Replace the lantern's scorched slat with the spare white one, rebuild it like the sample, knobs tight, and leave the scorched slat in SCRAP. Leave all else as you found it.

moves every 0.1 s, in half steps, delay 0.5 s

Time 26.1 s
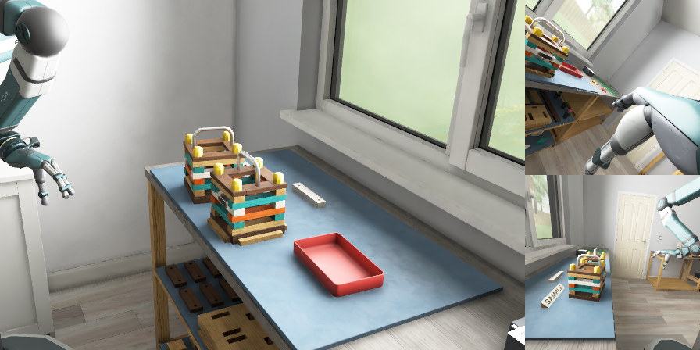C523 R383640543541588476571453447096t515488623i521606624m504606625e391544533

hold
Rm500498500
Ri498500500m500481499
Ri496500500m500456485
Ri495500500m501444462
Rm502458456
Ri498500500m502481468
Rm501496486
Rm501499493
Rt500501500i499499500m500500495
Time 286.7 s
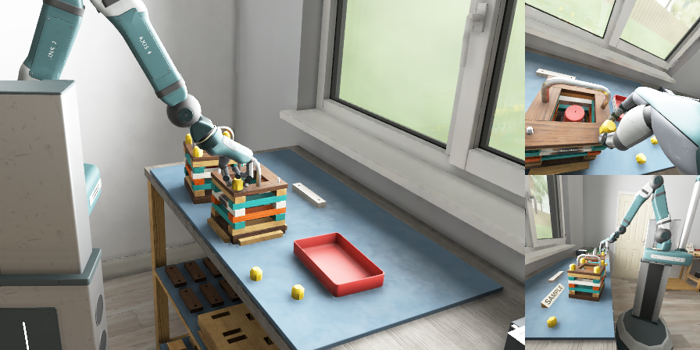C523 R489635562505595531599499486013t514527625i515565626m507544574e411512534

R497498504490484494500t501497500i497505500
R506498494533552523500t500495500i498506500
R509498491558586530500i499506500
R505500488565594523500t500508500i499494500
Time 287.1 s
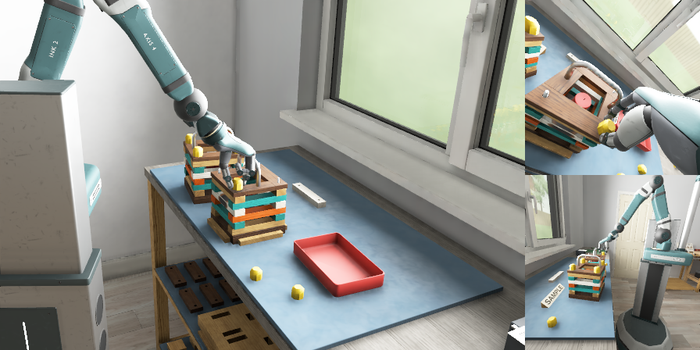C523 R489635562504600494593499538010t512528625i524561626m507544572e411512535

R499502487569594510500t500508500i500493500
R497502486563580502500t500508499i500492499
R500500496512516500500t501510497i501491497m500500499
R504498507457448501500t503524492i504477491m500500497
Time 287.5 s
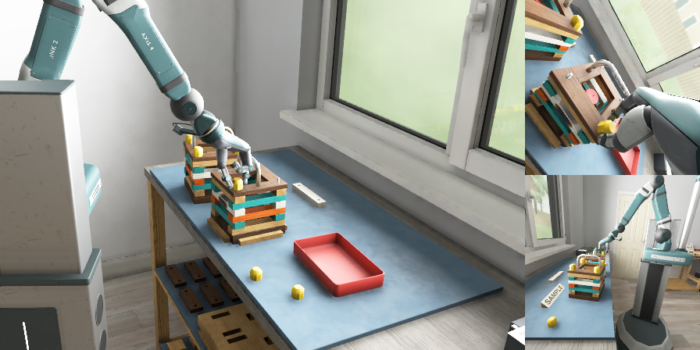C523 R489635562511598486586498551016t515524625i516567626m507544575e411512536

R502496512434414493500t503527491i504475490
R498496513434406484500t502517495i503484495
R493498513436406471500t500506499i501495499m500500501
R491500509442412465500t499498500i500502500m500500502
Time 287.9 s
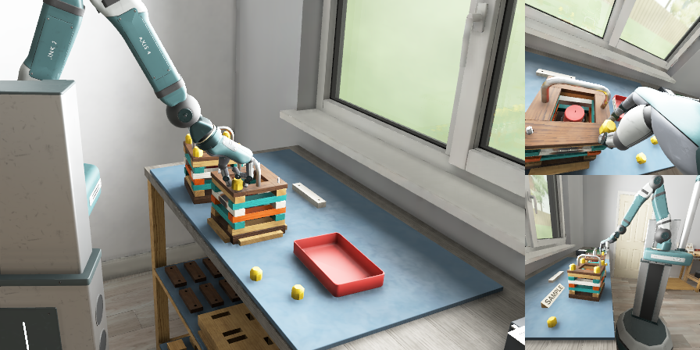C523 R489635562505595531599499486013t514527625i515565626m507544575e411512534

R492500507464446476500t499496500i500504500
R497500504488480491500t499495500i500505500
Rt499496500
Rt499498500i500504500
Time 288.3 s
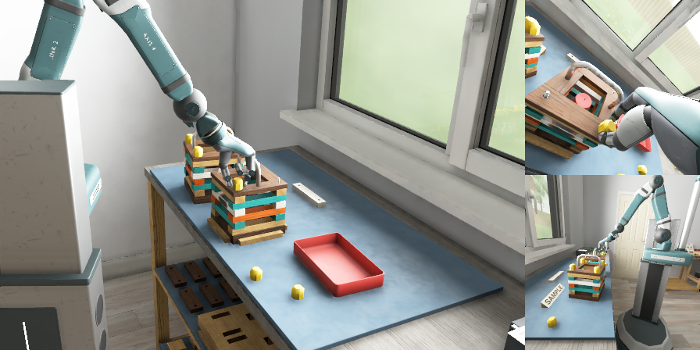C523 R489635562504600494593498538010t516528625i515563625m507544572e411512535

Rt499500500i500502500
Rt500501500
R504498498513520511500
R506496494536556528500
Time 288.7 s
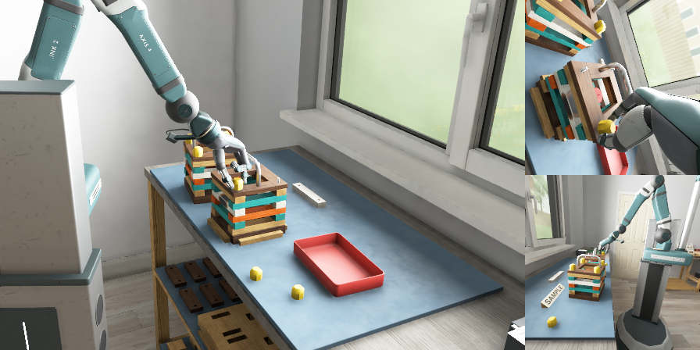C523 R489635562528592474569500572016t516524625i515567625m507544574e410512536

R509496491555584534500
R507498487563594527500
R502500487566594516500t500507500i500489500
R499502485571592504500
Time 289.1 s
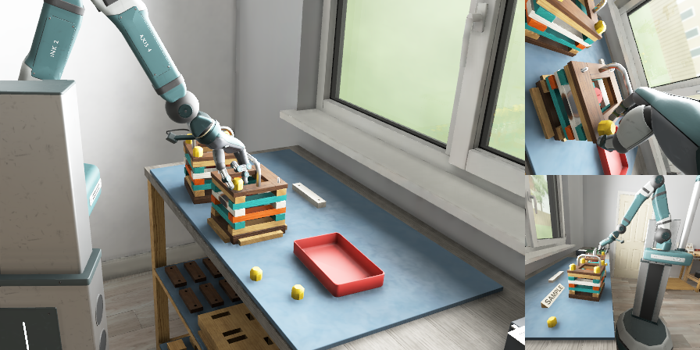C523 R489635562527593474570499571019t515523625i515570626m507544574e410512536

R497502490540550498500t500507500i500493500
R501500502482478501500t501505498i501495498
R503498510442426498500t501511497i502489496m499500498
R500498512432408489500t501517495i503482494m500500497
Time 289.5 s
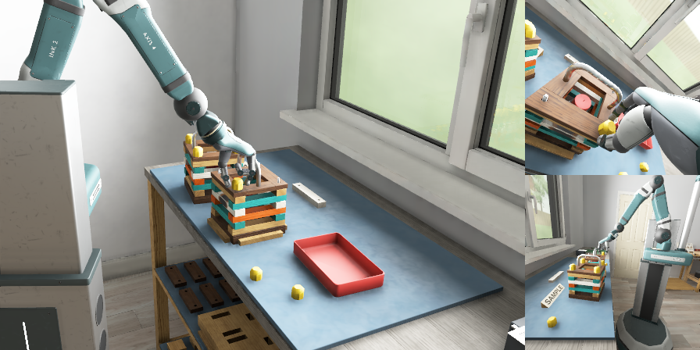C523 R489635562500600508598499517019t515523625i515570626m507544574e411512535

R495500512436406478500t500509498i501492498m500500499
R491500512439408467500t499500501i500501501m500500502
Rt499497501i499504501m500500502
R502498499515522510500t499495500i500505500
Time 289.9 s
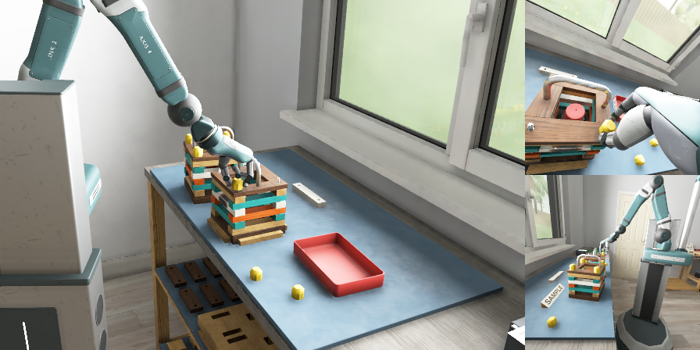C523 R489635562501598518600499504012t516527625i515564626m507544574e411512534

R508498493549574530500t499494499i500508499
R509498491561592528500t499497499i500505499
R502498487568594515500t499509499i500493499
R497500486573594504500t500508500i501488500
